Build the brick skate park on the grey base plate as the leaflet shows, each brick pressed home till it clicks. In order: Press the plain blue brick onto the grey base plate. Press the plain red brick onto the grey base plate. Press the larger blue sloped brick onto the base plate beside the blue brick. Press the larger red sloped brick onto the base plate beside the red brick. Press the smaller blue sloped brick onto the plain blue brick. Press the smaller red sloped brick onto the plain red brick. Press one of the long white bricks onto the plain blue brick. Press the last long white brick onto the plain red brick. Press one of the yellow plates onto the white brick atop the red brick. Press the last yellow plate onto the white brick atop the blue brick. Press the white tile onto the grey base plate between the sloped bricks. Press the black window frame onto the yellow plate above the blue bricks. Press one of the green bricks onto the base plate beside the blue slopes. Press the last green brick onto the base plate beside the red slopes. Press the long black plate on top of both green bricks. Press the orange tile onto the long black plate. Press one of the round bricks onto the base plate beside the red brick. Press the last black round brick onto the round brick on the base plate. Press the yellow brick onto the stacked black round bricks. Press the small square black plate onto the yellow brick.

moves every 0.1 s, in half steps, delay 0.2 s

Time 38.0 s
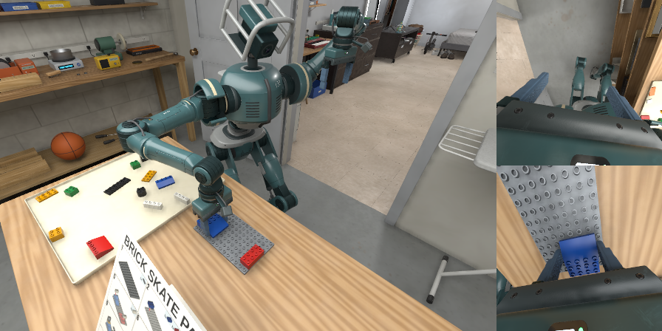C537 R475650372501600500432500426063e411594413 L579578478500600500415501447110e609540545

R500528500
R500532500
R498532502
R498528502
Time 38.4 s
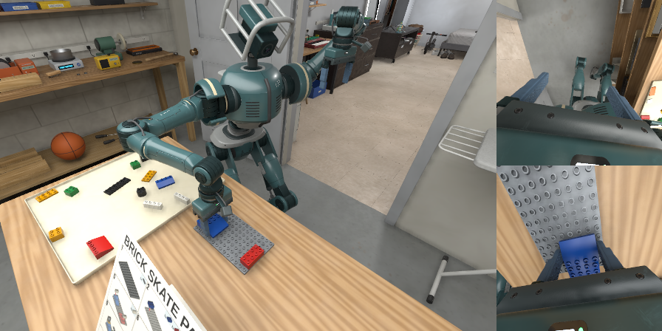C537 R475651372501600499432500426064e411594413 L579578478500600500415501447110e609540545

R498526502
hold
R498526502
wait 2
R498512502502500502510
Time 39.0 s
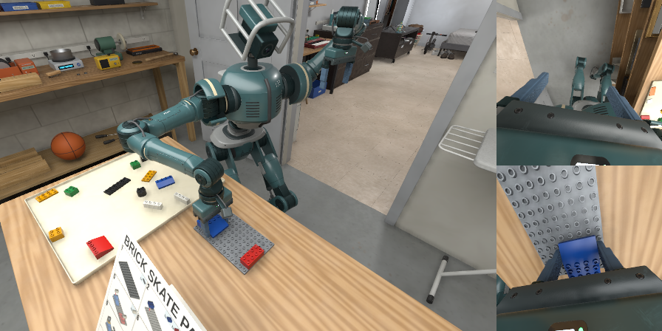C537 R475652372501600499432500426063e411594413 L579578478500600500415500447110e609540545

R498502502502500502508
R498500502
hold
R500494500
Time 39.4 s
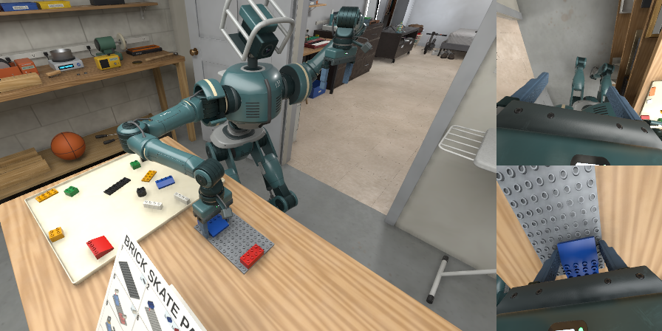C537 R475652372501600500432500426071e411594413 L579578478500600501415501447110e609540545

R500488500500500500460
R500490500500500500460
R500496500500500500460
R500500500500500500490
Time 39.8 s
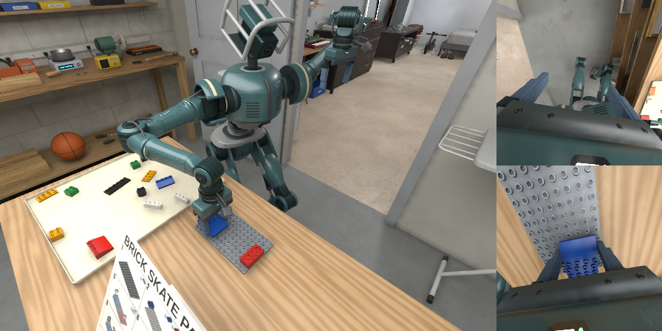C537 R475650372500600500432500426064e411594413 L579578478500600501415501447110e609540545

R500500500500500500490
R500500500500500500490
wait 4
R502502502502500502500
R503502504503500504500
R504502502501500504500
R500502500
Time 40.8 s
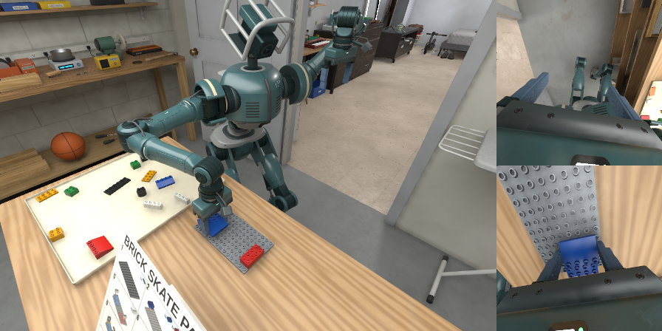C537 R475650372500600500432500426063e411594413 L579578478500600501415501447110e609540545

R500504500
R500508500
hold
hold
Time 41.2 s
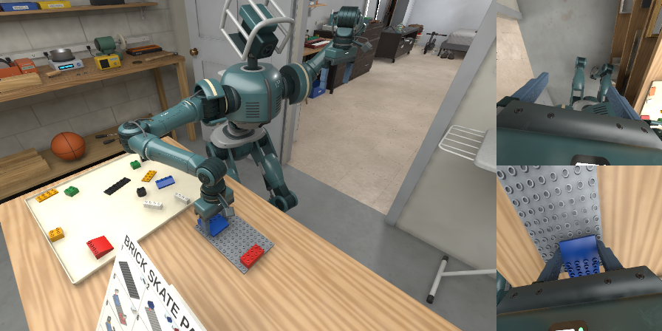C537 R476651373498600501432499426063e412594412 L579578478500600501415501447110e609540545

R500504500
R500502502502500502500
hold
hold
R500504500
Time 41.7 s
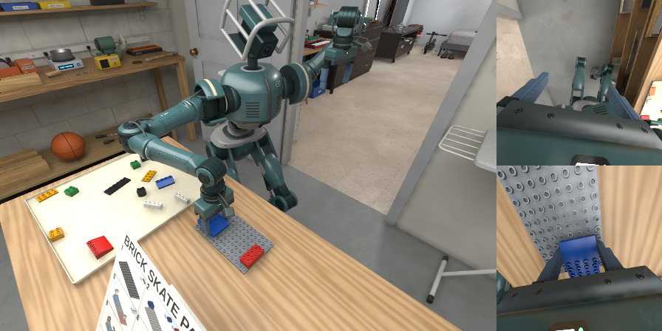C537 R476651373498600501432500426063e412594412 L579578478500600501415501447110e609540545

hold
R498504498
hold
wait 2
R500506500
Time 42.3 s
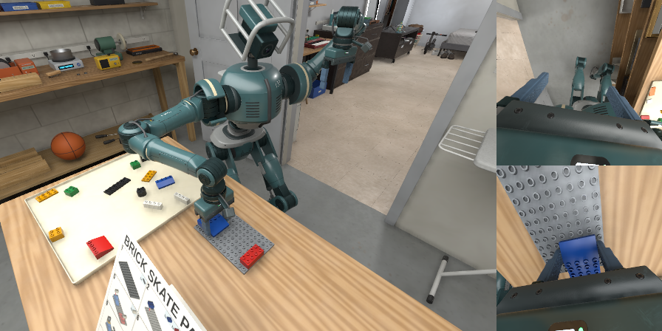C537 R476651373498600501433500426063e413594412 L579578478500600501415501447110e609540545

R498512500
R498518500
R498522500
R498528500
R498532500
R498532500
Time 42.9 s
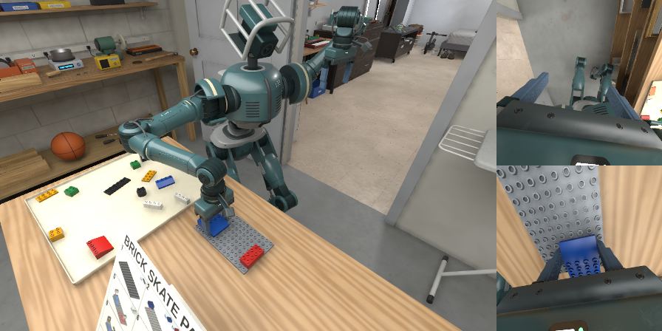C537 R476651373498600501432499426063e412594412 L579578478500600500415501447110e609540545

R498530500
R498532500
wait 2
R498518500500498502510
R498506500
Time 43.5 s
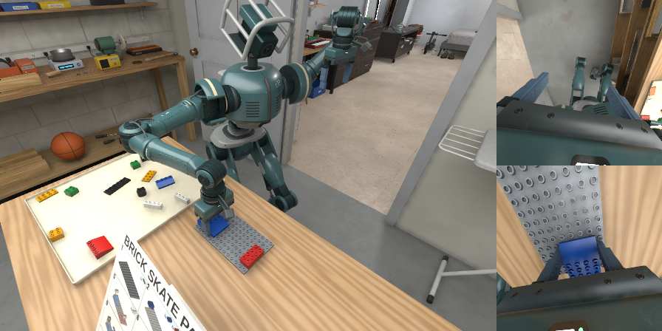C537 R476652373499600501432500427063e412594412 L579578479500600500415500447110e609540545

R498502500
R498496500
R498478500
R502464498498500500465
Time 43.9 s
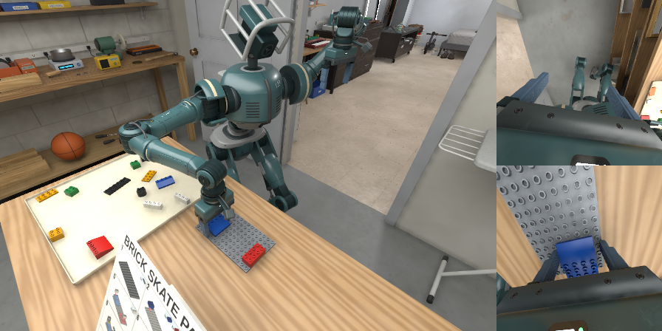C537 R476652373498600502433500426073e412595412 L579578478500600501415501447110e609540545

R507472495498502498500
R509490489497504496500
R507500491
hold
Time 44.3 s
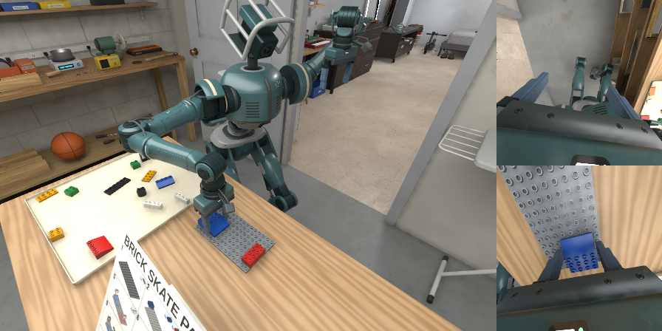C537 R476646372499600500432500427057e413593412 L579578478500600501415501447110e609540545

R500506500
R500512500
R500510500
hold
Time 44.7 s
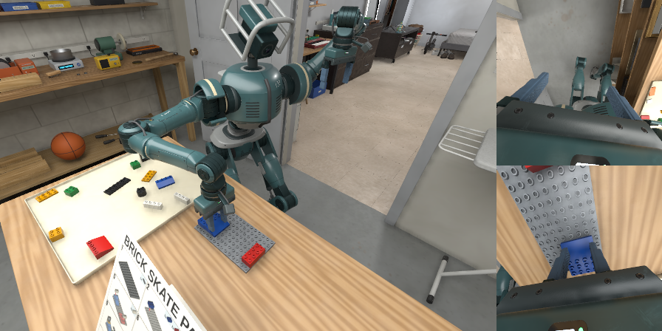C537 R477647371500600499431500427038e413594412 L579578478500600501415501447110e609540545

hold
R500504500
R500510500
R500516500
R500520500
R500526500
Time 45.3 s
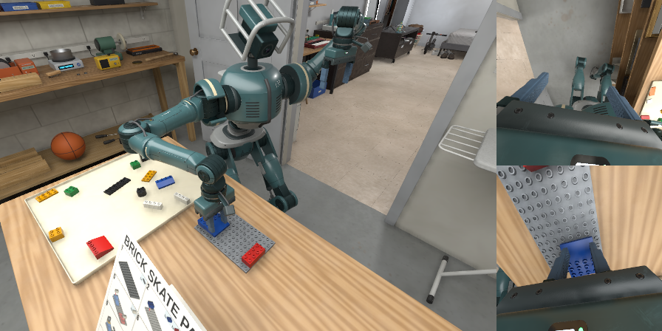C537 R477648371500600499431499427038e413594412 L579578478500600500415501447110e609540545

R500532500
R500538500
R498540502
R498538502
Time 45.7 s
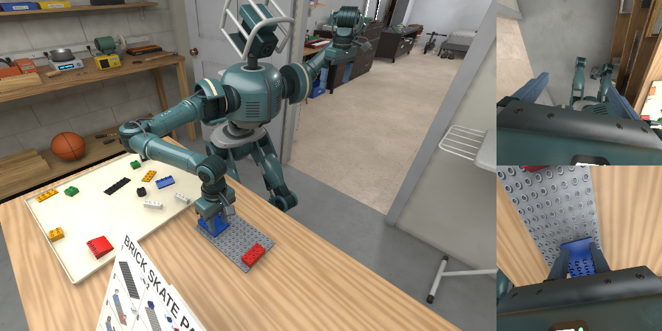C537 R477649371500600499431499427038e413594412 L579578478500600500415501447110e609540545

hold
hold
R500504500
R496474500500502498540
R470456494498518498540
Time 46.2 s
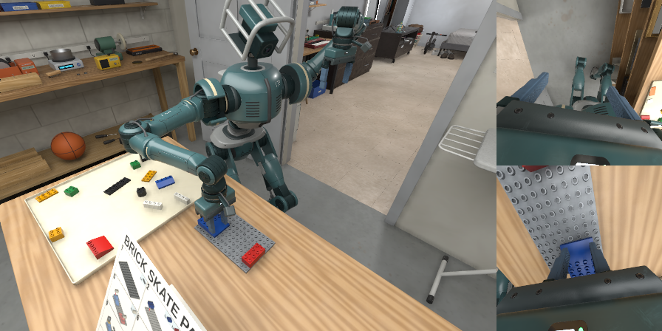C537 R477649371500600499431499427038e413594411 L579578479500600500415500447110e609540545

R439456490498536500540
R407470483500550500500
R386480478500558500500
R374484476500564500500
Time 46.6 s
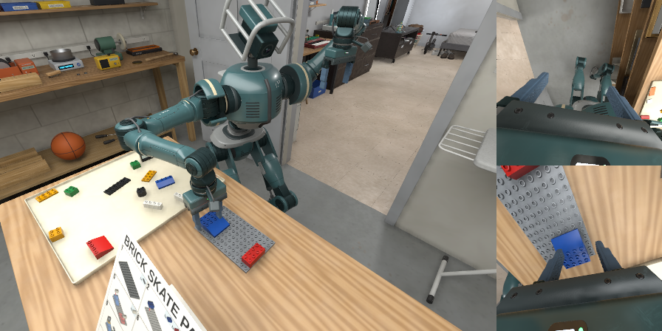C537 R468642369500600499420499441065e409593414 L579578478500600500415501447110e609540545

R370488476500566500500
R366492475502568500500
R368494476502566500500
R370496476500566500500
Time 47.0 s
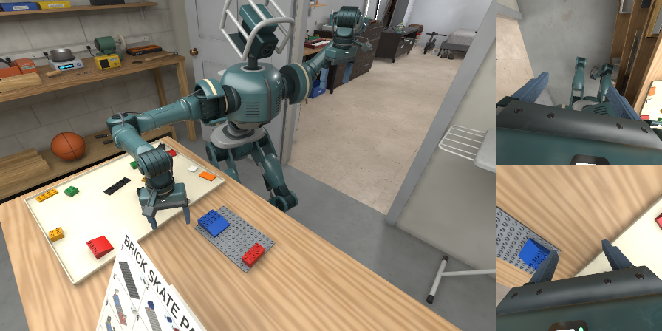C537 R441638364500600499401500484082e399593424 L579578478500600501415501447110e609540545

R370500476500566500500
R374506476500564502500
R384508478500560502500
R401514482500550500500
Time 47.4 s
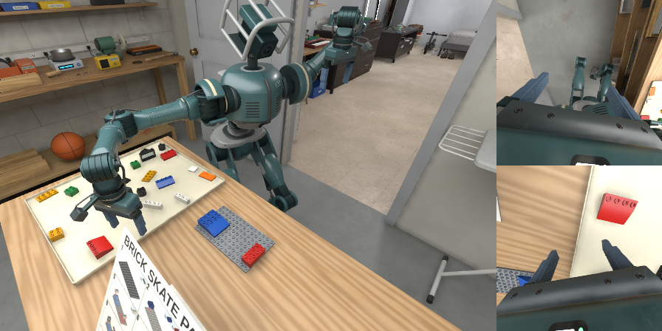C537 R413638358501600500406501533082e394593430 L579578478500600501415501447110e609540545

R425518487500538500500
R459524491500524502500
R484524496500512502500
R496516498
